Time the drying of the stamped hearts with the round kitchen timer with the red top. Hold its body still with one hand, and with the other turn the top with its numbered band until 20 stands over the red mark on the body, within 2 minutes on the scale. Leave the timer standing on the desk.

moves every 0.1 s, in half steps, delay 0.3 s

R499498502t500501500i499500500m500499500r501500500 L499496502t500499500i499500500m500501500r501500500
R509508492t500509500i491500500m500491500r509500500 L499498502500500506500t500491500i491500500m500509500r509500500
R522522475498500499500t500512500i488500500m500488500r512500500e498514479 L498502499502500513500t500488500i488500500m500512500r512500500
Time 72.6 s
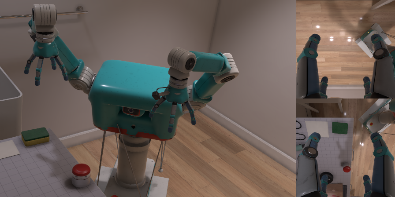C527 R422631535500600499599500485126t500427623i572500623m500572623r428500623e404614595 L535649508500600501401500515126t500573623i573500623m500427623r427500623e583618557

R537538458496500499500t500511500i489500500m500489500r511500500 L497506497504500522500t500489500i489500500m500511500r511500500
R544552446494500498500t500508499i490500499m500490499r510500499 L490508497504500530500t500495500i499500500m500501500r501500500
R552556440492500500500t500506500i490500500m500490500r510500500 L492510498505500535500t500494502i488500502m500512502r512500502
R555556437492500500500t500505500i496500500m500496500r504500500 L492510498505500535500t500502500i497500500m500503500r503500500
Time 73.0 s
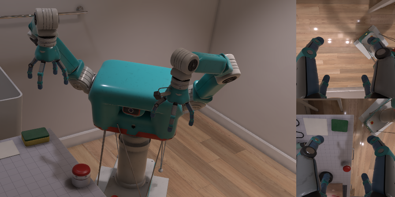C527 R425635531500600498599499485112t500437624i563500624m500563624r437500624e404615593 L535649508493600502401493515113t500563623i563500624m500437624r437500624e585618557

R554556436492500498500t500506500i496500500m500496500r504500500 L491510495505500533500t500500499m500503499
R552556436494500498500t500499500i494500500m500494500r506500500e537522457 L491510495505500533500t500500499
R551556438494500498500t500509501i478500498m500478498r522500498e542522456 L490510497505500535500t500494500i491500500m500509500r509500500
R553556438492500498500t500502500i499500500m500499500r501500500e542526456 L490512497505500535500t500483501i475500499m500525499r525500499
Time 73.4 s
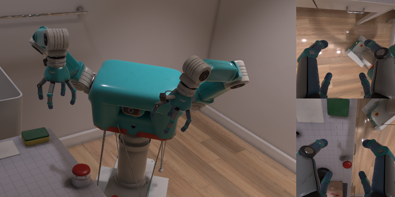C527 R436648517501600493599498485096t500444623i554500623m500554623r446500623e409619584 L532652507469595506406468514102t500559624i556500624m500444624r444500624e594622556

R551558438492500498500t500511499i489500499m500489499r511500499e544530456 L490512497505500535500t500495500i494500500m500506500r506500500
R551558440492500500500t500498499i510500500m500510500r490500500 L491512495505500535500t500504499i508500499m500492499r492500499
R552560440492500500500 L490510497505500535500
R550562441492500498500 L490512497505500533500
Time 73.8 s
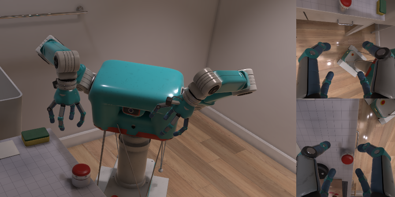C527 R446659504502599489599497485078t500450624i541500623m500542623r458500623e418624574 L529654506448585509416447513090t500554624i550500624m500450624r450500624e603629554

R542558448494500498500 L492510498504498530500e527526499
R532548461494500498500 L494506498504498524500m500498500
R521530479 L498500501502500515500
R509510492 L498500501
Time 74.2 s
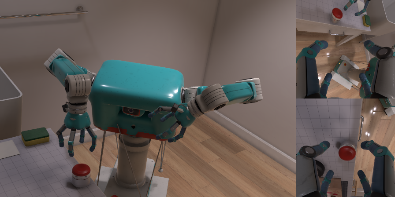C527 R459675489503599484599495485088t500449623i550500623m500550623r450500623e428633564 L526658505426566512434425510101t500558623i556500623m500444623r444500623e611636553

L499498502499500502500
hold
hold
hold
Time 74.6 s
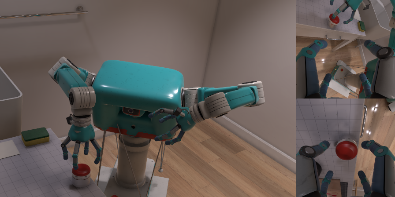C527 R462681484503598482599494485089t500448623i551500623m500551623r449500623e433639559 L525658505420559513442419508102t500558623i557500623m500442623r443500623e614639553

hold
R499494504 L501494504
hold
R501494502
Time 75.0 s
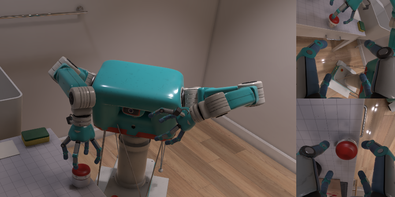C527 R462681484503598482599494486089t500448623i551500623m500551623r449500623e433639559 L525658505420559513442419508102t500558623i557500623m500442623r443500623e614639553

L499498502
hold
R500500500
R501518496502500501500
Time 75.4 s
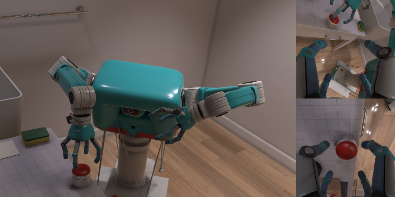C527 R462680484503598482599494485089t500448623i551500623m500551623r449500623e433639560 L526658505420559513442419508102t500558623i557500623m500442623r443500623e614639553

R504538493506500502500
R504544495510500503500
R502540499512500503500t500506500i495500500m500495500r505500500
R502530501510500501500t500507500
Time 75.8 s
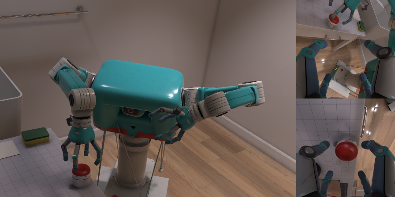C527 R463683483503599483599494485089t500448623i551500623m500551623r449500623e434640559 L525658505420559513442419508102t500558623i557500623m500442623r443500623e614639553

R500518500506500500500t500506500i495500500m500495500r505500500
R499506502504500501500t500503500i496500500m500496500r504500500
Ri497500500m500497500r503500500
R499498502t500506499i489500499m500489499r511500499
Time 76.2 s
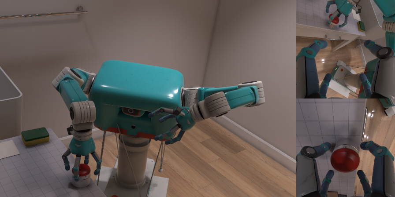C527 R463692483502600491599497485081t500453623i548500623m500548623r452500623e438647555 L525658505420559513442419508102t500558623i557500623m500442623r443500623e614639553

Rt500503500i496500500m500496500r504500500
Rt500503500i497500500m500497500r503500500
Rt500504501i496500501m500496501r504500501
Rt500505500
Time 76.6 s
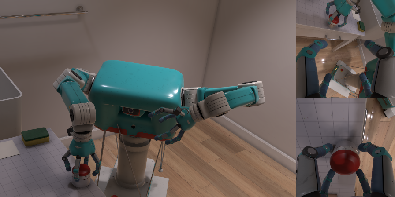C527 R463693483501600492599497485070t500457623i541500623m500541623r459500623e439649555 L525658505420559513442419508102t500558623i557500623m500442623r443500623e614639553

Rt500505500i495500500m500495500r505500500
Rt500505500i495500500m500495500r505500500
Rt500502500i495500500m500495500r501500500
Rt500503499i495500499m500495499r505500499
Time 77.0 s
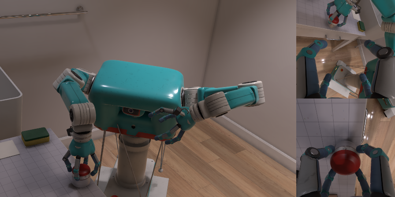C527 R463693483501600492599498485062t500462623i537500623m500537623r463500623e438649555 L525658505420559513442419508102t500558623i557500623m500442623r443500623e614639553

Rt500510498i485500496m500485496r516500496
Rt500518495i475500491m500475491r526500491
Rt500520494i473500490m500473490r528500490
Ri473500490
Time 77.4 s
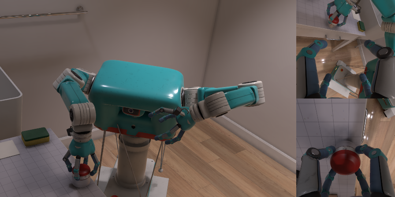C527 R463693483501600492599497485059t500463623i536500624m500536624r463500623e438649555 L525658505420559513442419508102t500558623i557500623m500442623r443500623e614639553

hold
hold
R501484502497496497500e497486503 L496496501502500509500t500497500i498500500m500502500r502500500
R501472504494492492500e483474510 L487498501501500517500t500490501i488500501m500512501r512500501
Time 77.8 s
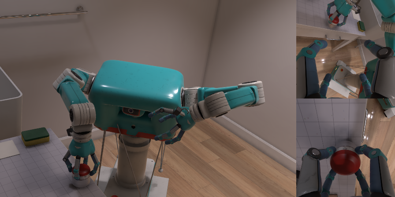C527 R463693483501600492599498485056t500465623i535500623m500534623r465500623e438649555 L525658505420559513442419508102t500558623i557500623m500442623r443500623e614639553

R502458509489486487500 L481502501502500523500t500496500i497500500m500504500r503500500
R505450512485478481500 L475504499504500528500t500494500i491500500m500509500r509500500
R508444517482474476500 L473504499506500531500t500486499i480500498m500520498r520500498
R511446520480474476500 L473504499504500530500t500502500i498500500m500502500r502500500
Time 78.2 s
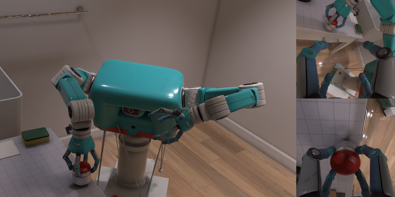C527 R463689483506599490599493490056t500465623i535500623m500534623r465500623e437646556 L523658505415552513449414508092t500553624i552500624m500447623r448500624e615640553

R510450522482476476500 L473506499504500530500t500504500i506500500m500494500r494500500
R514450525482476476500e445482526 L474508497504500530500t500509500
R516452525482474476500e449488525 L474508497504500530500
R516454525482474476500e452496522 L471508498503500532500
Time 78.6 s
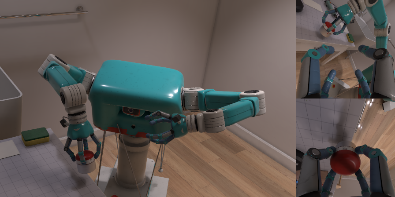C527 R465680486523595480597479508056t500465623i535500623m500534623r465500623e423638561 L518659504407534515467406505071t500544623i540500623m500460623r460500623e617647550

R518456526482476476500 L471506498505500533500
R517458528482476476500 L471504500506500531500
R519458528482474476500 L473502501504500530500e489548480
R521458527482474476500 L471500500504500530500e483550479
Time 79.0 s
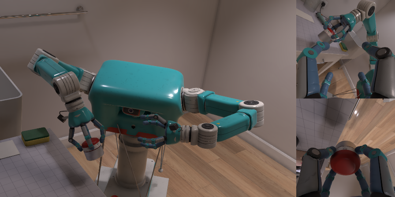C527 R469669491546585473587463533056t500465623i535500623m500534623r465500623e411635567 L511661503401507515493400501091t500553623i552500623m500448623r448500623e617657546

R525460528484474477500e468526501 L471498500504500530500e481556478
R525462530482474476500e470534498 L472496502504500530500e479560479
R527466529482474476500e474536495 L472494502505500533500e476562481
R530466527482474476500e482538489 L472490504504500530500
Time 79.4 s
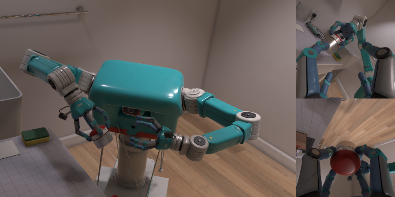C527 R475660497565571473571456554056t500465623i535500623m500534623r465500623e402637570 L505661503402484515516401497092t500553623i552500623m500447623r448500623e614668541

R531474523482474476500e486548484 L472490504502498528500
R530486519483476479500e492558477 L474490505503500526500t500494500i496500500m500504500r504500500
R524494509487482482500e497548480 L478490504503500518500t500493500i495500500m500505500r505500500
R517498505491488487500e503536482 L482488505503500511500t500494500
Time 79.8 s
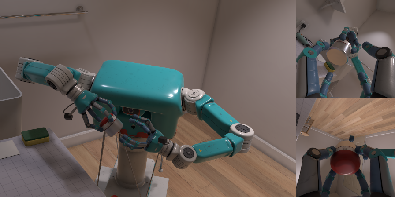C527 R481653503581555479550454573056t500465623i535500623m500534623r465500623e397645569 L499659503409462514538408494092t500553623i552500623m500447623r448500623e609680537

R511498505 L490490506t500498500i495500500m500505500r505500500
R503498503499498498500 L498494501499500502500m500504500
hold
Li496500500m500504500r504500500
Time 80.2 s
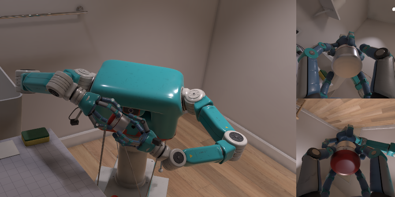C527 R486652505589543485536456582056t500465623i535500623m500534623r465500623e396655565 L494657504414450513549413491081t500547623i548500623m500452623r452500623e603688535

Lt500497500
Lt500496500i495500500m500505500r505500500
Lt500495500i495500500m500505500r505500500
Lt500495500i495500500m500505500r505500500
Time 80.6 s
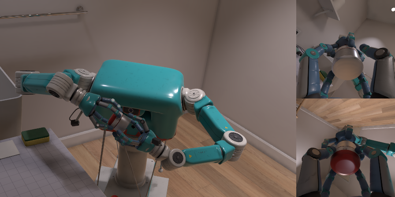C527 R486652505589543485535456583056t500465623i535500623m500534623r465500623e396656564 L494657503414450513549413492078t500547623i544500623m500456623r456500623e602689534

Lt500495500i495500500m500505500r500500499
Lt500495500i495500500m500505500r499500500
Lt500495500i495500500m500505500r499500500
Lt500495500i495500500m500505500
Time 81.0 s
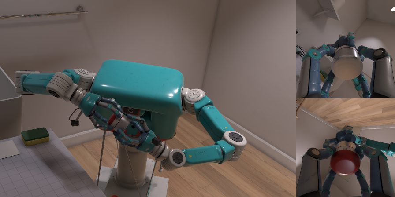C527 R486652505589543485535456583056t500465623i535500623m500534623r465500623e396656564 L494657503414450513549413492067t500541623i539500623m500461623r459500623e602689534

Lt500495500i495500500m500500499
Lt500499500i494500500
Ri474499490r526499490 Li495500500
Rt500519493i474499490r526499490 Li494500500
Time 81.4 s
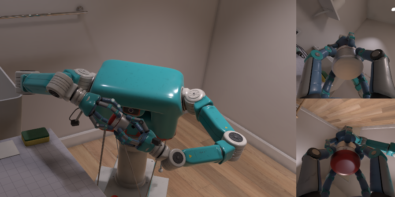C527 R486652505589543485535456583056t500465623i535500623m500534623r465500623e396656565 L494657503414450513549413492058t500536623i534500623m500464624r458500623e602689534

Ri474499490r526499490 Lt500494498i494500498m500506499r507500499
Ri473499490r526499490 Lt500487496i484500494m500517496r518500496
Ri473499490r526499490 Lt500480493i475500488m500526492r528500492
Ri473499490r526499490 Lt500480494i474500488m500527491r529500492
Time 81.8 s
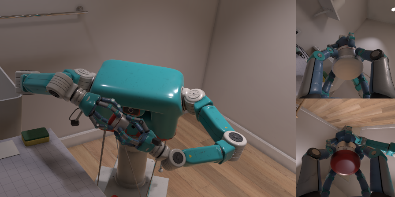C527 R486652505589543485535456583056t500465623i535500623m500534623r465500623e396656565 L494657503414450513549413492059t500536624i530500624m500463623r457500623e602689534

Ri473499490r526499490 Lm500526491r528500492
Ri473499490r526499490
Ri473499490r526499490
Ri473499490r526499490 Lt500481493
Ri473499490r526499490
R499496502504504499500i473499490r526499490
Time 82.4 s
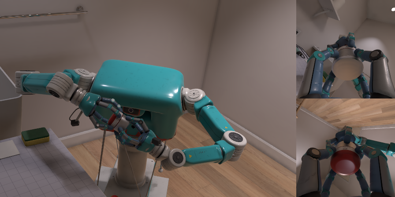C527 R486652505589543485535456583056t500465623i535500623m500534623r465500623e396656564 L494657503414450513549413492054t500533623i528500623m500465622r459500623e602689534

R499496502524516496500i473499490r526499490
R499494502550528493500i473499490r526499490e499494502
R502494501571540491500i473498490r526498490
R500496500584550489500i473498490r526498490 L501498502
R499494502589554488500i473498490r526498490e500480508
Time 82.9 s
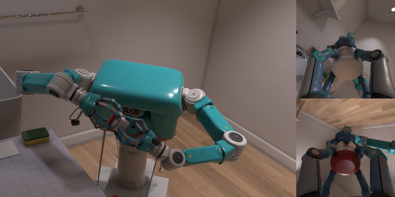C527 R486652505589543485537452580056t500465623i535500623m500534623r465500623e396655565 L494657503414450513549413492054t500533623i528500623m500465622r459500623e602689534

R499494502591554488500i473498490r526498490
R500496500591554488500i473498490r526498490
R500494500591554486500i473498490r526498490e508484502
R498494499591554486500i473498490r526498490
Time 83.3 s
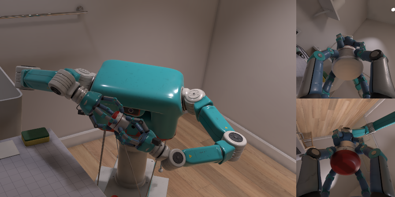C527 R486652505587546481549415519056t500465623i535500623m500534623r465500623e396652566 L494657503414450513549413492054t500533623i529500623m500465622r459500623e602689534

R499496498589554488500i473498490r526498490e512492495
R500496500573544492500i473498490r526498490
R498496499554532493500i474498490r526498490
R498496501530518496500i474498490r526498490
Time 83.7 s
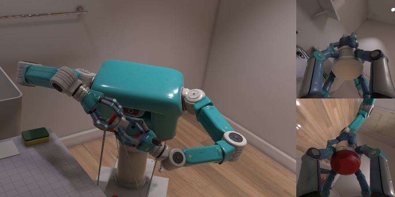C527 R486652505584551480532425442056t500465623i535500623m500534623r465500623e397647567 L494657503414450513549413492054t500533623i529500623m500465622r460500623e602689534

R499496502511508499500i474498490r526498490
Ri474498490r526498490
Ri474498490r526498490
Ri474498490r526498490 Lt500486496i481500493m500520494r521500495
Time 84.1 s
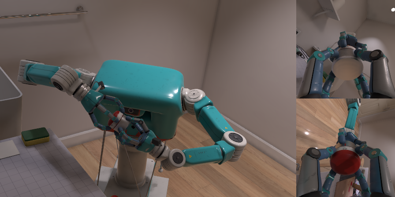C527 R486652505582554482510455411056t500465623i535500623m500534623r465500623e399646567 L494657503414450513549413492054t500533623i529500623m500465622r460500623e602689534

Ri474498490r526498490 Lt500495499i493500498m500507499r508500499
Ri474498490r526498490 Lt500501500i501500500m500499500r499500500
Ri474498490r526498490 Lt500502500i502500500m500498500r498500500
Ri474498490r526498490 Lt500503500i503500500m500497500r497500500
Ri474498490r526498490 Lt500504500i503500500m500496500r496500500
Ri474498490r526498490 Lt500507500i511500500m500494500r495500500
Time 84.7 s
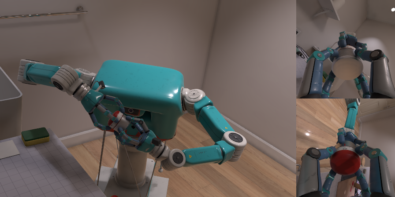C527 R486652505582554482509456411056t500465623i535500623m500534623r465500623e399646567 L494657503414450513549413492056t500534623i530500623m500464623r459500623e602689534

Ri474498490r526498490 Li512500499m500496500r498500500
Ri474498490r526498490 Li509500500m500498500r502500500
Ri474498490r526498490 Lt500501500i503500500r504500500
R498496501i474498490r526498490 L502498501t500505500i505500500m500495500r499500500
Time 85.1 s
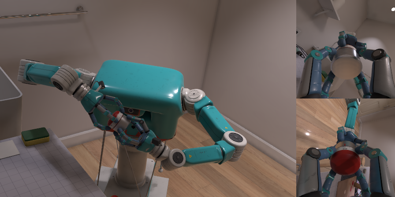C527 R486652504582554482509456411056t500465623i535500623m500534623r465500623e399646567 L494657503414450513549413492067t500540623i537500623m500459623r454500623e602689534

R489496501503504505500i474498490r526498490 L510504501t500513500i512500500m500487500r489500500
R479496500506510508500i474498490r526498490 L523512498t500520500i520500500m500479500r480500500
R468502497510516515500i474498490r526498490 L534516497t500518500i521500500m500479500r479500500
R461514491515520521500i474497490r526497490 L536516498t500512500
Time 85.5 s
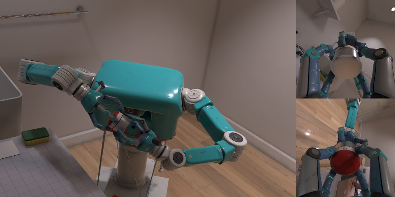C527 R486652504582555482509456411056t500465623i535500623m500534623r465500623e399646567 L495657503414450513549413492074t500544623i544500623m500456623r456500623e602689534

R460522487517524521500i474497490r526497490 L532514499t500508500
R464526488519524522500i474497490r526497490 L523510500
R465528486518524524500i474497490r526497490
R469530485516526523500i474497490r526497490 L504498501t500499500
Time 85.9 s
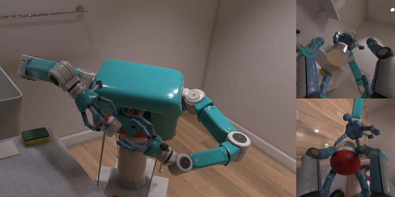C527 R479654503573564478503464407056t500465623i535500623m500534623r465500623e399642569 L501661502414450513549413492114t500563623i564500624m500436623r435500624e607690537

R469530485517526521500i474497490r526497490 Lt500499500
R471532485519524522500i474497490r526497490
R473534486518524524500i474497490r526497490
R475536487516524523500i474497490r526497490e532490488
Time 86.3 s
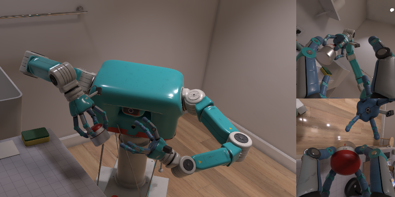C527 R470663499554580475488478403056t500465623i535500623m500534623r465500623e401639570 L504663502414450513549413492120t500567623i567500623m500434623r433500623e609691538

R475538487516524523500i474497490r526497490e534492489
R475538487516524523500i474497490r526497490
R477538487517524521500i474497490r526497490
R480540488517526521500i474497490r526497490
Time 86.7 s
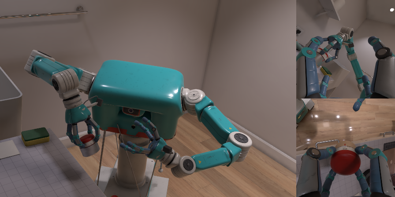C527 R464671495535591478473488405056t500465623i535500623m500534623r465500623e408637568 L504663502414450513549413492120t500567623i567500623m500434623r433500623e609691538

R484542489518526524500i474497490r526497490
R486542490518524524500i474497490r526497490
R490540493517524521500i474497490r526497490
R493532496515524521500i474497490r526497490
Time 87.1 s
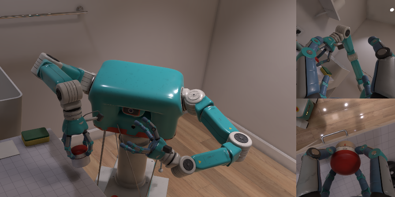C527 R459680493518597485458494409056t500465623i535500623m500534623r465500623e416638564 L504663502414450513549413492120t500567623i567500623m500434623r433500623e609691538

R497522497513520520500i474497490r526497490
R501516498510514515500i474497490r526497490
R502510501506508508500i474497490r526497490
R499504502i474497490r526497490
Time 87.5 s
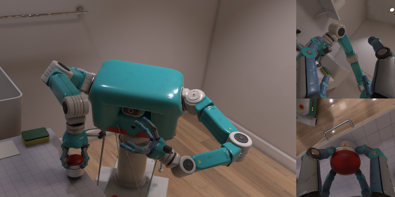C527 R456690491498600498441497419056t500465623i535500623m500534623r465500623e427643558 L504663502414450513549413492120t500567623i567500623m500434623r433500623e609691538

Ri474497490r526497490
Ri474497490r526497490
Ri474497490r526497490
Ri474497490r526497490
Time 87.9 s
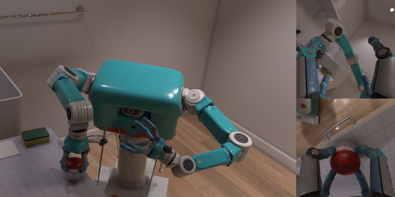C527 R456693491493600503437497422056t500465623i535500623m500534623r465500623e433646556 L504663502414450513549413492120t500567623i567500623m500434623r433500623e609691538

R499498502t500514496i480497494m500480494r520497494
Rt500505499i493499499m500493499r507499499
Rt500499500i501500500m500501500r499500500
Rt500498500i502500500m500502500r498500500
Rt500497500i503500500m500503500r497500500
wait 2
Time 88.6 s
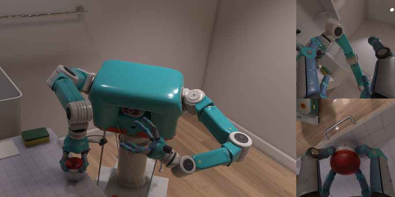C527 R455693491493600502437497422058t500464623i535500623m500535623r464500623e432646556 L504663502414450513549413492120t500567623i567500623m500434623r433500623e609691538

Ri502500500m500502500r499500500
R501494502t500497500i505500500m500505500r496500500
R501480502t500488500i513500500m500514500r487500500
R500460506t500480500i520500500m500521500r480500500
R499436518t500481500i521500500m500521500r479500500e504468516
R495418534t500487500e491452524
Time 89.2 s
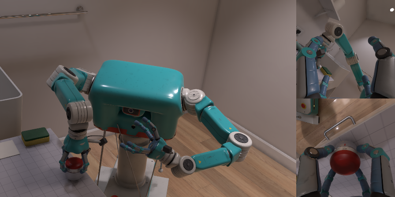C527 R455693491493600503437497422065t500460623i539500623m500539623r461500623e432646556 L504663502414450513549413492120t500567623i567500623m500434623r433500623e609691538

R493414548e476444533
R492422556t500497500
R494436550
R495448538 L499498502
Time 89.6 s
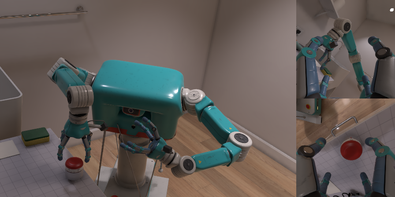C527 R455678496493600502437497422108t500439623i561500623m500561624r439500624e432640559 L504663502414450513549413492120t500567623i567500623m500434623r433500623e609691538

R498470520
R500488508
hold
hold
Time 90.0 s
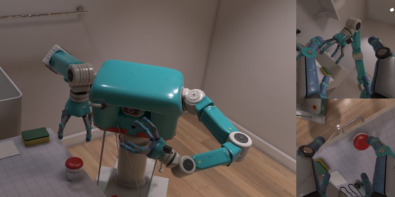C527 R454666505493600502437497422112t500437623i563500623m500562623r437500624e426630566 L504663502414450513549413492120t500567623i567500623m500434623r433500623e609691538

hold
hold
hold
hold
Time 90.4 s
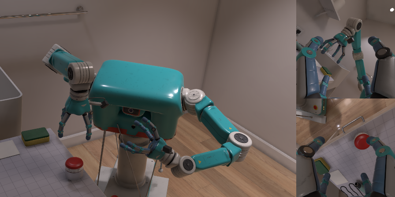C527 R454665505493600502437497422112t500437623i563500623m500562623r437500624e426629567 L504663502414450513549413492120t500567623i567500623m500434623r433500623e609691538

hold
hold
hold
hold
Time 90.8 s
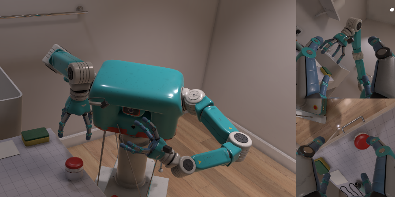C527 R454665505493600502437497422112t500437623i563500623m500562623r437500624e426629567 L504663502414450513549413492120t500567623i567500623m500434623r433500623e609691538

hold
hold
hold
hold
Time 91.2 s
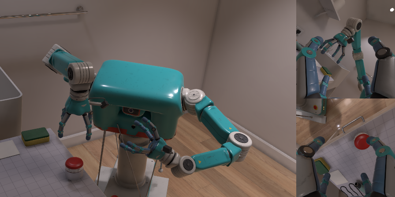C527 R454666505493600503437497422112t500437623i563500623m500562623r437500624e426629567 L504663502414450513549413492120t500567623i567500623m500434623r433500623e609691538

hold
hold
